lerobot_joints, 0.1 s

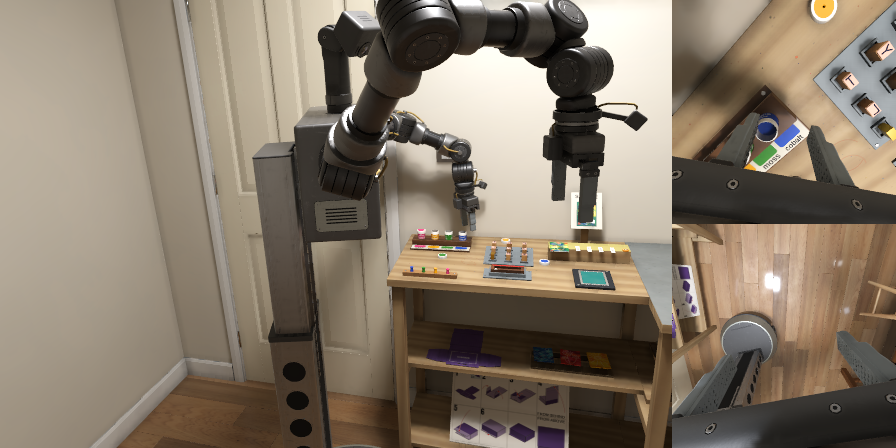R joints -20 137 25 105 -74 41 129, 439 -456 1335, 0 0 -100, 0 -100 0, 110. L joints 74 69 -99 81 -60 -6 119, 467 586 936, 11 4 -99, 29 -96 0, 53. Torso joints 883. Base. Camera 116 -1307 1611, -7 94 -32, 100 5 -8
{"right_j1.pos": -19.8, "right_j2.pos": 137.1, "right_j3.pos": 25.2, "right_j4.pos": 104.5, "right_j5.pos": -74.2, "right_j6.pos": 41.2, "right_j7.pos": 129.5, "right_grip.pos": 100, "left_j1.pos": 73.6, "left_j2.pos": 69.0, "left_j3.pos": -98.6, "left_j4.pos": 81.5, "left_j5.pos": -59.9, "left_j6.pos": -5.6, "left_j7.pos": 119.1, "left_grip.pos": 49, "t1.pos": 883.2, "forward.pos": 0.0, "left.pos": 0.0, "turn_left.pos": 0.0}

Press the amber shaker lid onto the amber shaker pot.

{"right_j1.pos": -19.9, "right_j2.pos": 137.1, "right_j3.pos": 25.3, "right_j4.pos": 104.5, "right_j5.pos": -74.1, "right_j6.pos": 41.2, "right_j7.pos": 129.5, "right_grip.pos": 100, "left_j1.pos": 73.1, "left_j2.pos": 63.2, "left_j3.pos": -96.3, "left_j4.pos": 72.8, "left_j5.pos": -59.1, "left_j6.pos": -6.8, "left_j7.pos": 125.2, "left_grip.pos": 49, "t1.pos": 883.2, "forward.pos": -0.1, "left.pos": 0.0, "turn_left.pos": 0.0}
